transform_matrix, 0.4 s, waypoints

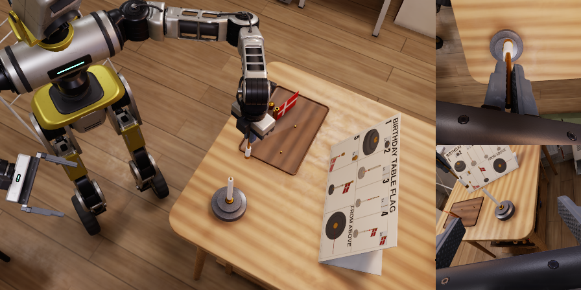R 400 -146 408, 52 75 -40, 70 -65 -30, 110. L 472 338 340, -1 0 -100, 98 22 0, 7. Camera 982 -79 1434, -42 26 -87, 51 86 1
right matrix: 0.485 0.701 0.523 0.400 0.124 -0.647 0.753 -0.146 0.866 -0.300 -0.401 0.408; gripper: 0.110
left matrix: -0.218 0.976 -0.006 0.472 0.976 0.218 0.005 0.338 0.006 -0.005 -1.000 0.340; gripper: 0.007

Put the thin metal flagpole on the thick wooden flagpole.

right matrix: 0.486 0.694 0.532 0.400 0.118 -0.655 0.746 -0.147 0.866 -0.300 -0.400 0.408
left matrix: -0.546 0.838 0.000 0.496 0.838 0.546 0.004 0.271 0.003 0.002 -1.000 0.363; gripper: 0.000
